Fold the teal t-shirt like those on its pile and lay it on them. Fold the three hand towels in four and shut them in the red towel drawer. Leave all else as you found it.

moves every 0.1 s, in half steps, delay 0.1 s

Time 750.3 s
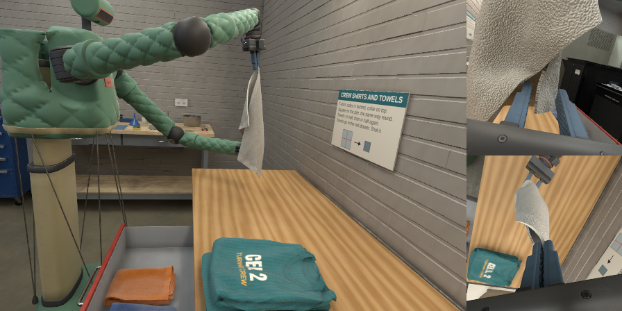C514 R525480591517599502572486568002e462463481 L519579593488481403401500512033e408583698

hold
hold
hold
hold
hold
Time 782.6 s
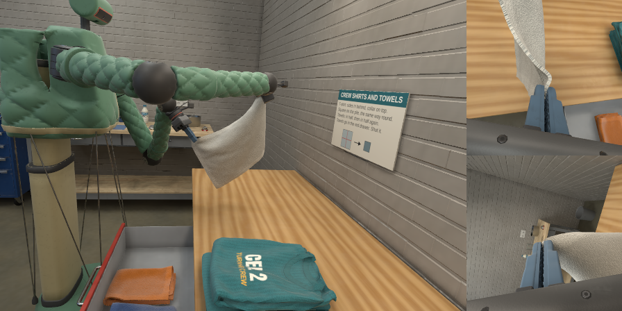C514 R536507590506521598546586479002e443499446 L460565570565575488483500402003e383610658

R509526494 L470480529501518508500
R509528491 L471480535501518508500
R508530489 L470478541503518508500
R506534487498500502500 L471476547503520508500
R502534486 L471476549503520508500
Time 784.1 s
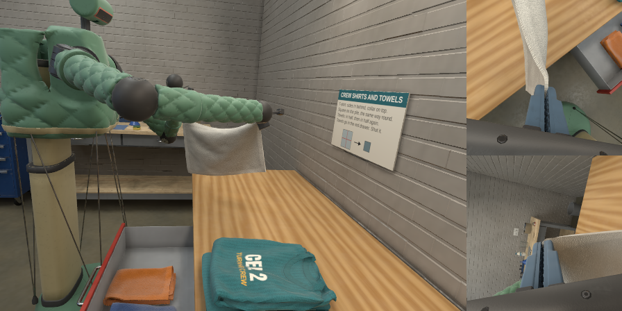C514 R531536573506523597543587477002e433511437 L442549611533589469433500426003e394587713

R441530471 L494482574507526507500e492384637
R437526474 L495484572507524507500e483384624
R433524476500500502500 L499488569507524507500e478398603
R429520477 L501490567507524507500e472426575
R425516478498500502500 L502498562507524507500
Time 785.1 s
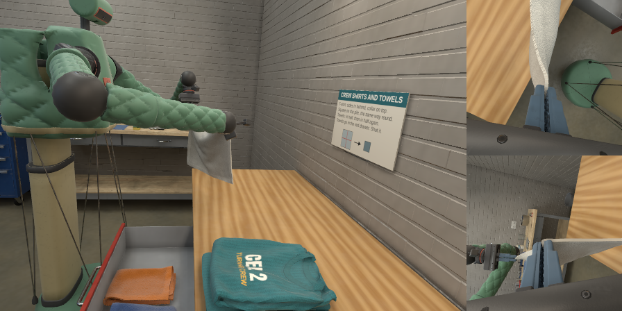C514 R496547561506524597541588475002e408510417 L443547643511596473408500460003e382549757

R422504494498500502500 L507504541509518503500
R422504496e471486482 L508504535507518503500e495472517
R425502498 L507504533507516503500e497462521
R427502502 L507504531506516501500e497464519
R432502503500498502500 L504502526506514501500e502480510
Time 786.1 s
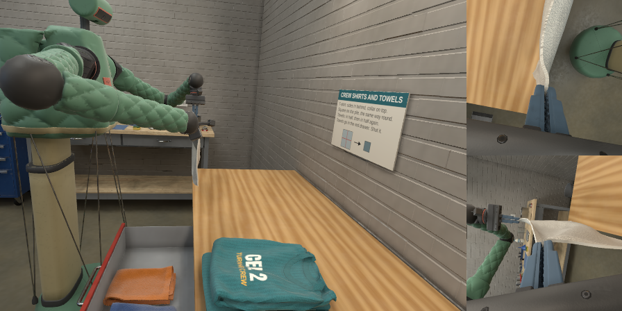C514 R462550560506526596539588474002e388504407 L447550658502598482401500486003e378538765

hold
hold
hold
L496496503
hold
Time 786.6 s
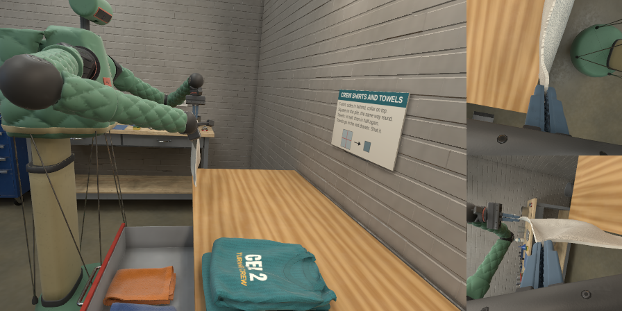C514 R461550560506526596539588474002e387504406 L447551658502598482401500486003e378538765

hold
hold
hold
hold
hold
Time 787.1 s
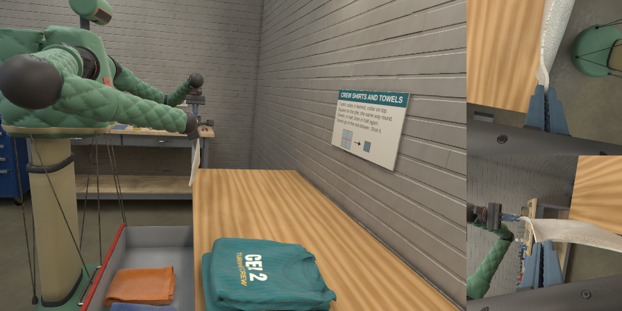C514 R461550560506526596539588474002e387504406 L447550658502598482401500486003e378538765

hold
hold
hold
hold
hold
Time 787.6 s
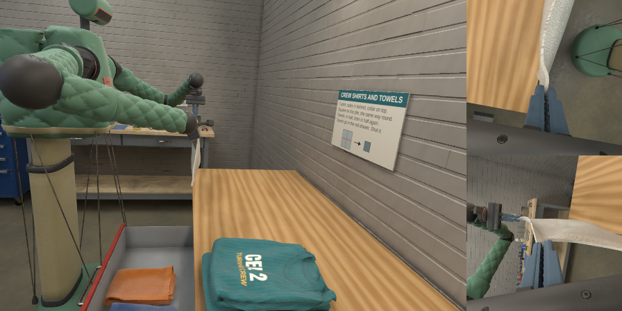C514 R461550560506526596539588474002e387504406 L447550658502598482401500485003e378538765

hold
hold
hold
hold
hold
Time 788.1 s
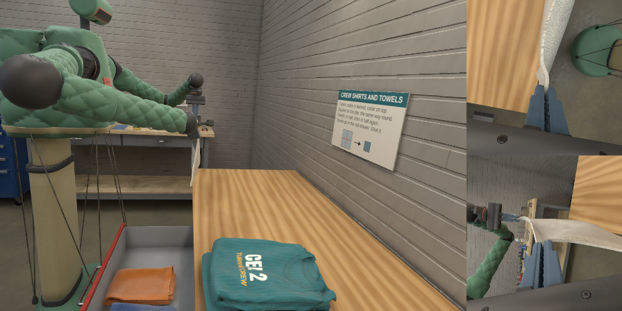C514 R461550560506526596539588474002e387504406 L447550658502598482401500485003e378538765

hold
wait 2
R480512499499498506500 L478512502
R463528496500498510500 L462528500
R457536495500498510500 L456536501
R461536494498496511500 L460538500
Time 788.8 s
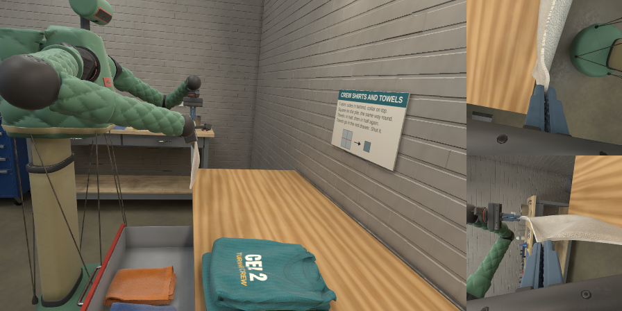C514 R457554559504526596535590474002e386504406 L442554658503598483401500485003e374539767

R469540497498496511500 L470540501
R480544499498496511500 L480544501
R486548500498498511500 L486548500500502502500
R490550500498498511500 L490552500499502504500
R492552499497498509500 L492552501499500504500
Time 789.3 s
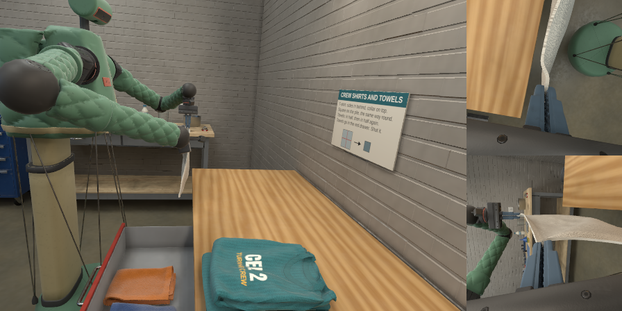C514 R451566558499528596528592474002e386507406 L436566657501598482401499486003e367542768

R492554501497498507500 L492554501501500504500
R492554501499500506500 L492554501501500504500
R496552501497500509500 L494554503499500506500
R507552503497500509500e531526517 L507550503497500509500
R521550507497500507500e540526522 L521548505498500511500
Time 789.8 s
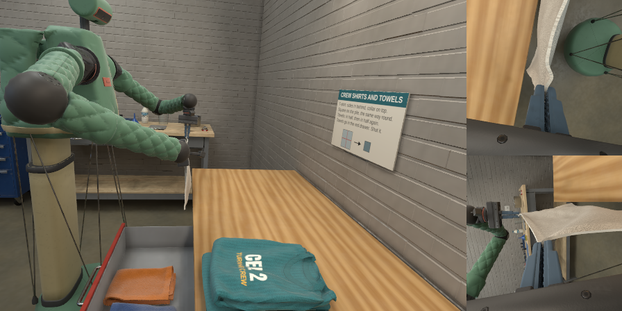C514 R450580558496529596522594472002e389512408 L435581657496598482401494486003e363547767

R540546508497500507500 L538546508500500510500
R550540508497500507500 L550540510500500510500
R554532510497500507500 L556534509498502512500
R558524509497502509500 L558526509498500512500
R562518510499502508500 L560518511498500512500
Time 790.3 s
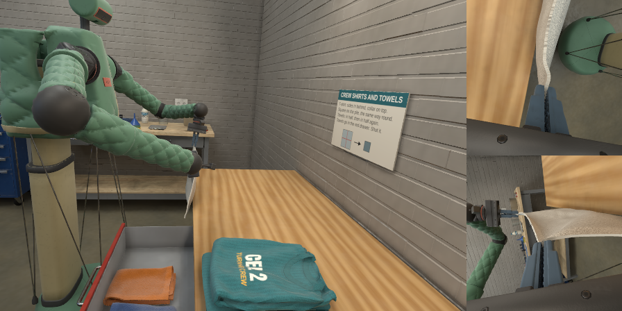C514 R462592560494531595516594471002e398519414 L448592659486597480402483486003e369552762

R567516512499502506500 L565516512498500512500
R567516514499502506500 L569516511498500512500
R569518511499502508500e555520540 L569518513500500512500
R564520510499500506500 L565520512500500510500
R563522512499498504500 L562522510498500511500
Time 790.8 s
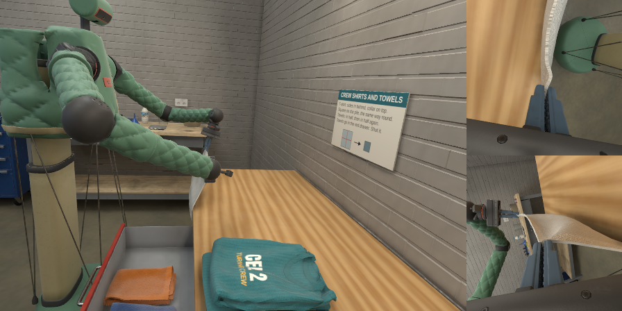C514 R480597563492530595509595470002e409525422 L466598661475594479405472487003e380556754

R558526511 L558526511498500512500
R558526509498500502500 L558526511498500512500
R556526509498500502500 L556528509500500512500
R556526511498498502500 L556528509500500510500
R556528511500498502500 L556528511500500510500
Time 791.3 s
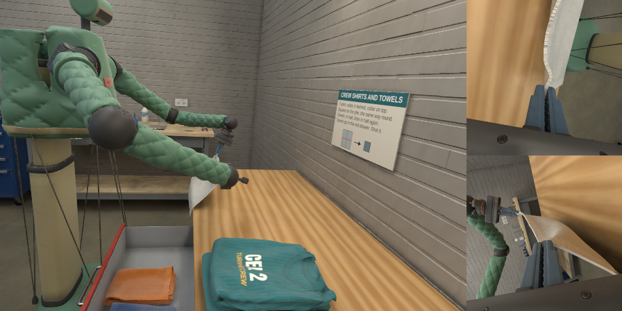C514 R496605565490531595507595470002e420531431 L482606664464590477409461487003e392558745

R558528511 L558530511497500509500
R558530511 L556530509499500508500e561492450
R556528511e534546557 L556528509499500508500e568472457
R554526510e532544558 L556526509499500508500e569472450
R550524508 L552524510499500508500e562486442
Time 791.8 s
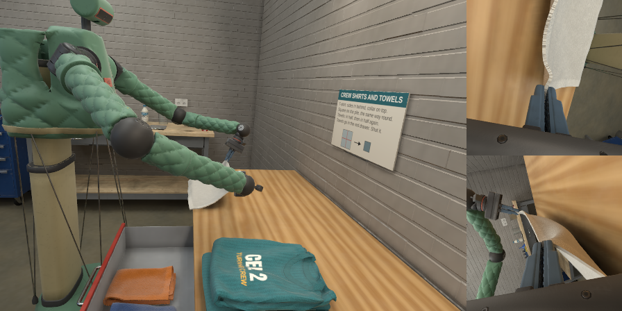C514 R512613567489530595507595470002e428539443 L498614666456587476413452488003e405556735

R548520509e532536558 L546520509499500508500
R544518511e523544557 L542518509499500506500
R542516509 L542516507501500506500
R542512507 L542514507501500506500
R539512506 L537512506499500504500
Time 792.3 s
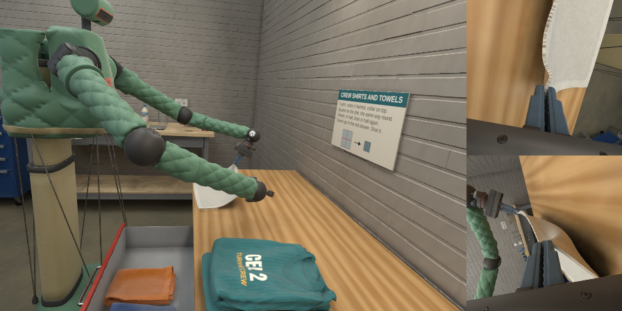C514 R525619569489530595507595470002e433547453 L510620668450583475417446488003e417554723

R533510507 L533508507499500504500
R519502507 L517504505
L504498501
hold
hold
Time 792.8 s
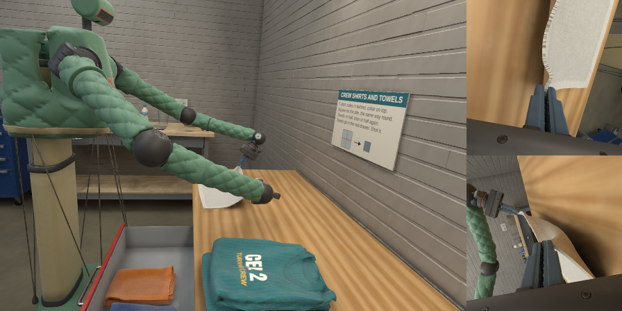C514 R531621570489531595507595470002e437549460 L517622669448582475418444489003e423552715

hold
hold
L498498500500500502500
hold
hold
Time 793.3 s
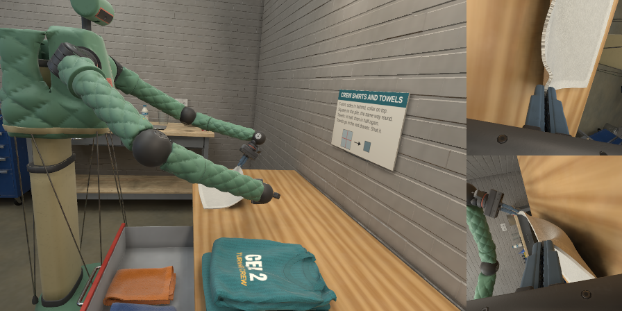C514 R531621570489530595507595470002e437549460 L516622669448581475418444488003e423552715

L496496503
hold
hold
hold
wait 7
R482488499500502500500 L482488501501500492500
